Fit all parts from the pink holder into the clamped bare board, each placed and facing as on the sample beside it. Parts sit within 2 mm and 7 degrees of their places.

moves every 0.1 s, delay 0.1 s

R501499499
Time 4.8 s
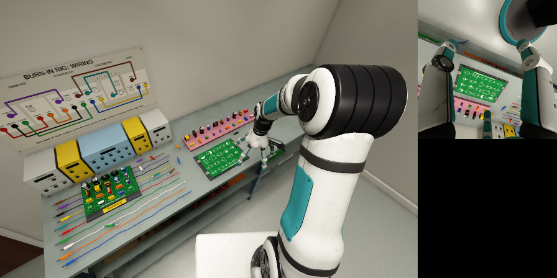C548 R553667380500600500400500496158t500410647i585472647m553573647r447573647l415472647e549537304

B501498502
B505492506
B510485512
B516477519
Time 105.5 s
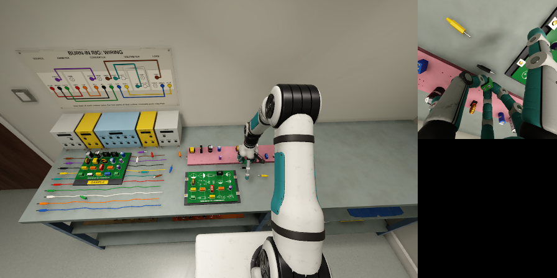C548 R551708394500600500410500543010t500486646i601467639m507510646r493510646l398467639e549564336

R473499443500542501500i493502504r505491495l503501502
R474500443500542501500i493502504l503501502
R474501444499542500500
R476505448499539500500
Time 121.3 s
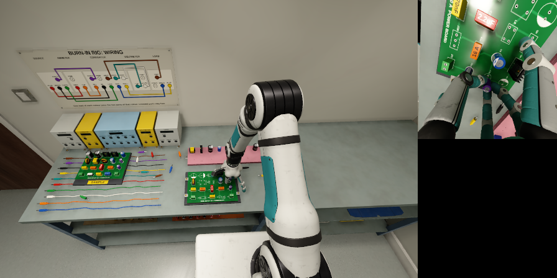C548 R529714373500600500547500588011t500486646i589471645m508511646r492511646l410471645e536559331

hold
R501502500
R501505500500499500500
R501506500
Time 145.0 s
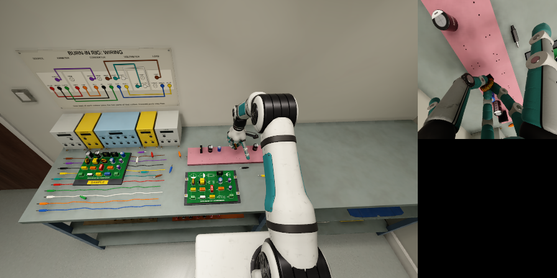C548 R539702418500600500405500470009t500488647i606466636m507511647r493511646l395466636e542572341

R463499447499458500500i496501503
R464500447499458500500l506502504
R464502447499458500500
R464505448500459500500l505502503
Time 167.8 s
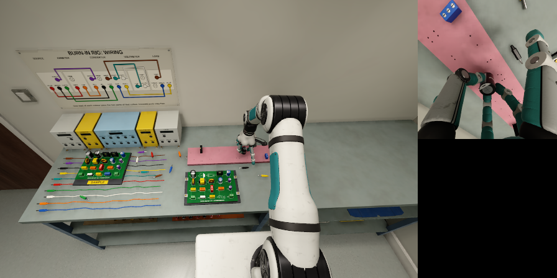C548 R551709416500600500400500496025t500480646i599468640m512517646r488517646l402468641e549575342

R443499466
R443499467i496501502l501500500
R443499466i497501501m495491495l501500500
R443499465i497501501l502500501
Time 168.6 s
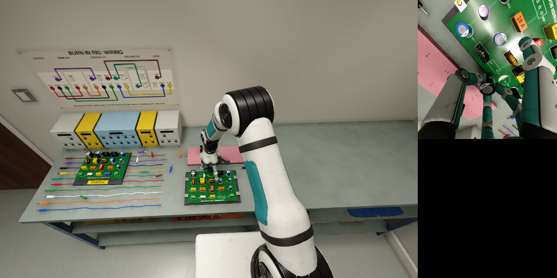C548 R501709387501600501400501496025t500480646i589471645m512516646r488517646l409470645e522564331

R485502490
R496503496
R501503499
R501502499
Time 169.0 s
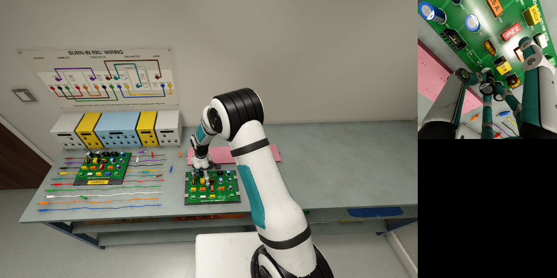C548 R492710383500600500400500496025t500480646i589471645m512516646r488517646l411471645e517564329

hold
hold
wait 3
R502499500
hold
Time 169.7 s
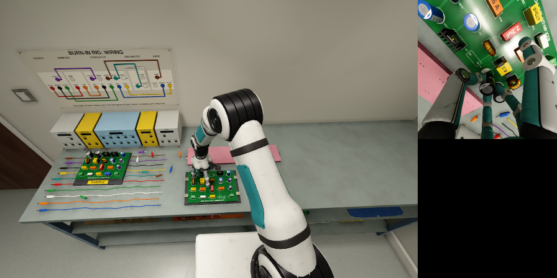C548 R492711383500600500400500496025t500480646i589471645m512516646r488517646l411471645e517564330

hold
hold
R501502498
R501505498500501500500
R501506499
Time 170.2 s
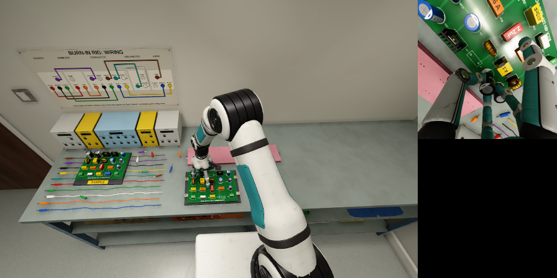C548 R492712383500600500400500496025t500480646i589471645m512516646r488517646l411471645e517565330

R501505499
R501504499
R501503499
hold
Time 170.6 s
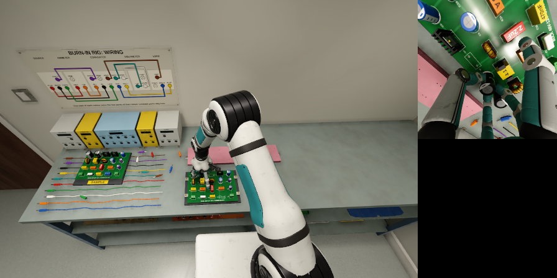C548 R492714382500600500400500497025t500480646i589471645m512516646r488517646l411471645e516567331

hold
hold
Rt500506497m497496498r503496498
Rt500499500m500499500r500499500
Rm500501500r500501500
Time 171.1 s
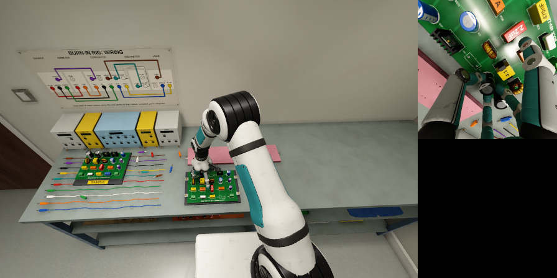C548 R492715382500600500400500497025t500480646i589471645m512517646r488517646l411471645e516567331

Rm500501500r500501500
Rt500499500m501501500r500501500
Rm501501500r499501500
Rt500496499m503503499r498503499
Rt500497500m502502500
Ri507498497m502502500r499502500l493498497
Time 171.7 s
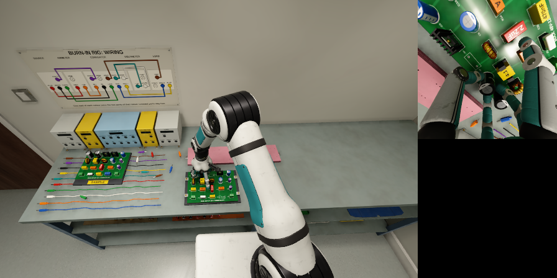C548 R492715382500600500400500497032t500476646i589471645m514519646r486519646l411471645e516567331

Ri515495491r499501501l485495491
R501496499t500499500i516495491m500501500r499501501l484495490
R501489499i514496490m500501500l487496491
R501481502i511497492l490497492
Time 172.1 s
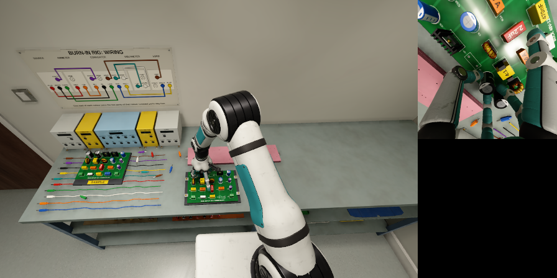C548 R492714382500600500400500497036t500474646i604466637m515521646r485521646l397467637e516567331

R501475506i505498496l492497494
R500476519t500503500i506498494m498497500r502497500l494498495
R499482537t500504500m497496500r503496500
R497489553t500504500
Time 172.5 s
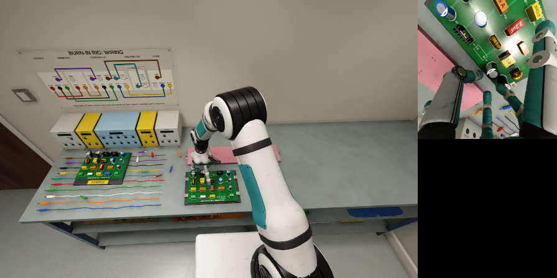C548 R492705389500600500400500497034t500475646i610464631m515520646r485520647l388463630e518563329

R496495562500499500500t500502499i501500499m499498499r502498499l501500500
R497500563t500506498i497501502m497496498r503495498l503501502
R497503557t500499500i501500500m499500500r500499500l500500499
R498505543t500503499i499500501m498498499r502497499l500500501
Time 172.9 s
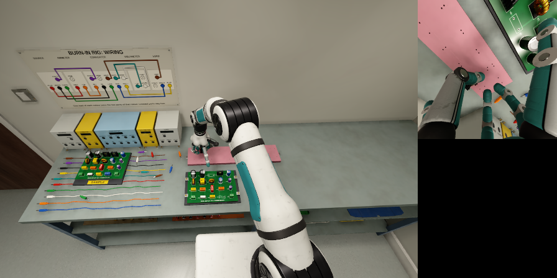C548 R490703415500600499400500496024t500480645i611464630m512516645r488516646l389464630e519576338

R499507525t500505498i497501503m497495498r503496498l502501502
R500506511t500507497i493502506m496494497r504495497l505502504
R501504503t500498502i502499498m502502502r498503502l499500499
R501503500i508497493r497505502
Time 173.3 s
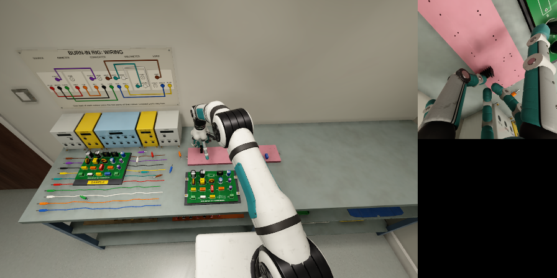C548 R490707425500600500400500496014t500485643i605466636m509512644r491512644l392465633e519589343

hold
Ri504499496
Rt500499500i501500498
hold
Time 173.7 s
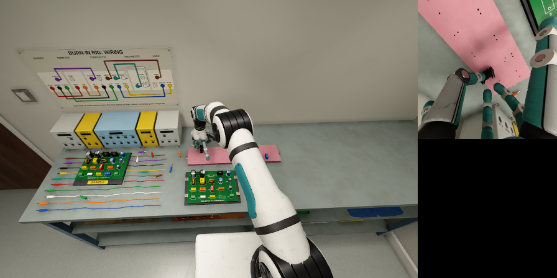C548 R490707426500600500400500496026t500479647i612464630m512517647r488517646l388464629e519590344

R501501499
R501507499i501500500
R501511499
R501512499
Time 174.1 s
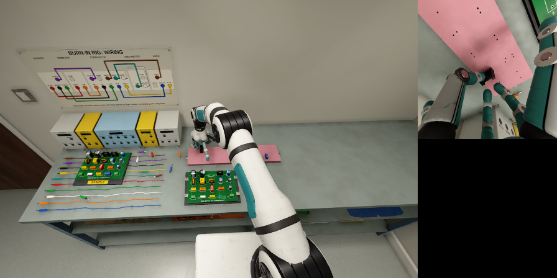C548 R490710426500600500400500496026t500479646i613463628m512517647r487517646l388464629e518591344

R501509499t500503500m497497499r502498500
R501506499t500505500m497495499r502497500
Rm497496500r502497500
R501500499t500505500m497496500r502496500
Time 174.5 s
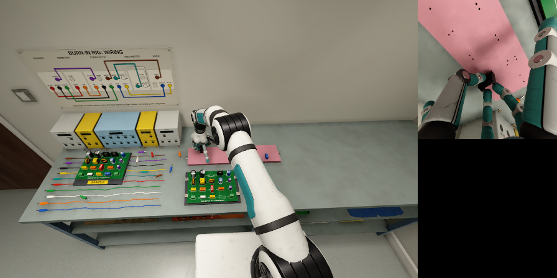C548 R490714426500600500400500496021t500482647i613464629m510514646r489516646l388464629e518594345

Rt500505500m497496500r502496500
Rt500505500m497496500r503496500
R501496499t500499500m500500499r503496500
R501492499t500503498m498497498r502498499
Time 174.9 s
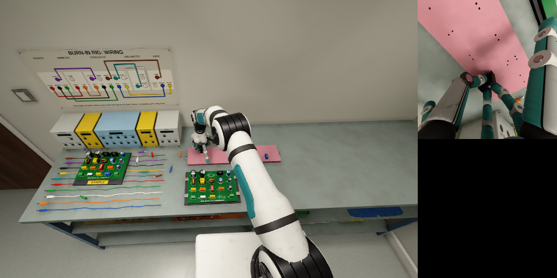C548 R490714426500600500400500496014t500485648i613464629m508512648r491513647l388464629e518595345

R502488497500498500500t500509495i498500502m496493495r503495496l503501503
R503486493500494500500t500514492i494502505m494491494r505493494l505502505
R506488484500484500500i493502506m494491494l506502505
R511493471500471500500i494502505m495490495r504492495l506502505
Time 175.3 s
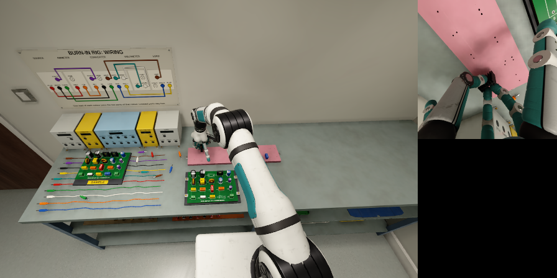C548 R490709424500600500401500489011t500486646i609465633m507511646r492512646l390465632e519590344

R515496459500459500500i494502505l506502505
R517498452500451500500i494502505l506502505
R518499450499448500500i494502504l506502504
R519499449499447500500m496490494l506502504
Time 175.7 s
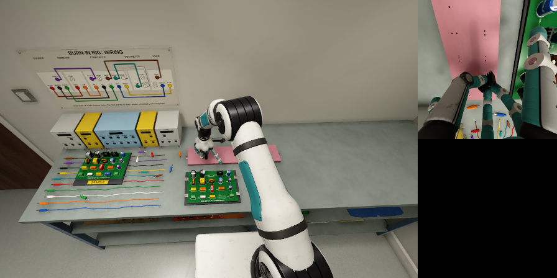C548 R496708406500600501427500431011t500487646i603467638m507511647r492512646l397467638e520575338

R518499452500450500500l506502504
R516500456500454500500i495501503l507502504
R512502466499464500500i494502503r503492496
R508503479499479500500
